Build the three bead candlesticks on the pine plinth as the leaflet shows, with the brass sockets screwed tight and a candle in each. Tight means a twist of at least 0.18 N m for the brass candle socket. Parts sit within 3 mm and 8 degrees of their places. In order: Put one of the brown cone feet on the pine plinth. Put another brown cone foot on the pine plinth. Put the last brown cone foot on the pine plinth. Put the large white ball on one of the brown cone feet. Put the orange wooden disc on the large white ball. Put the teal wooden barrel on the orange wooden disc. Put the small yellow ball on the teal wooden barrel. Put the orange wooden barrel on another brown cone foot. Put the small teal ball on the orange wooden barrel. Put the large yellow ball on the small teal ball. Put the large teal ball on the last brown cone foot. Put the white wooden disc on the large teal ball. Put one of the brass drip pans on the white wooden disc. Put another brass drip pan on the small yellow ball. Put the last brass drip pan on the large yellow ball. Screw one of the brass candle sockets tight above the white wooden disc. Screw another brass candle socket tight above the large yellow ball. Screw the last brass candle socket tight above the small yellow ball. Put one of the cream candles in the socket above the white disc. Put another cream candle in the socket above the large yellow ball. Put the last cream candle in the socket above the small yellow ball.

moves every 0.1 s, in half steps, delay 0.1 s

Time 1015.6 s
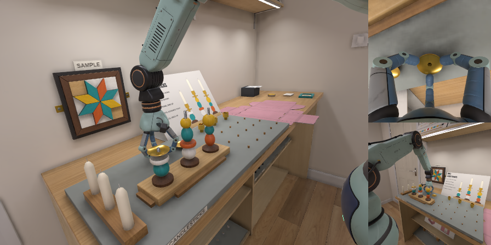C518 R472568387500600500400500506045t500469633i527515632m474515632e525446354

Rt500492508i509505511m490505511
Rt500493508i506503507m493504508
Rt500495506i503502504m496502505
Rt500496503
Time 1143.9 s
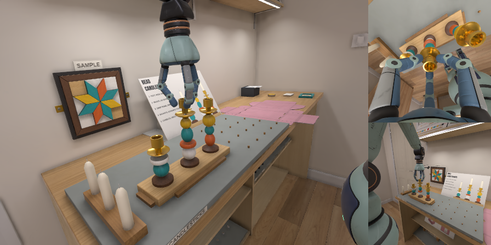C518 R497521363500600500598500480032t500476646i521512646m479512646e559407330

R502500500500406500500
R500500500500386500500
R500500500500382500500
R500500500498384500500
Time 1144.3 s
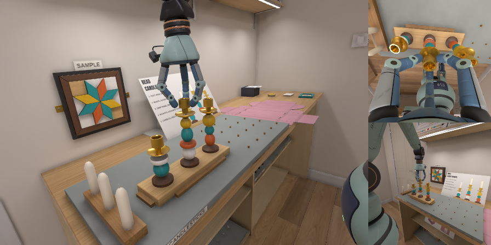C518 R497520363500600500589500546034t500475646i521512646m479513646e560407329

R500500500498380500500
R500500500498382502500
R500500500500382502500
R500500500500384500500
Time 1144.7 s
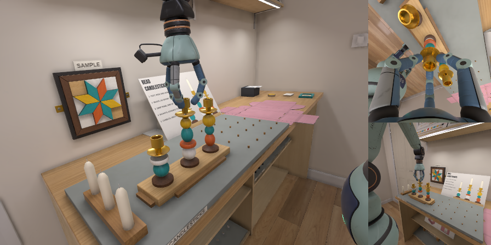C518 R497520363500600500518500598034t500475646i521512646m479513646e560407329

R500500500500384500500
R500500500498384500500
R500500500498382500500
R500502500500380500500
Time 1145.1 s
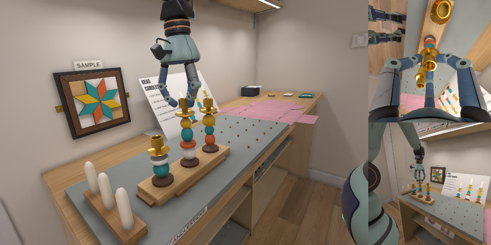C518 R498520363500600500436500576034t500475646i521512646m479513646e560407329

R500500500500382500500
R500500500500384500500
R500500500500384500500
R500500500498382500500
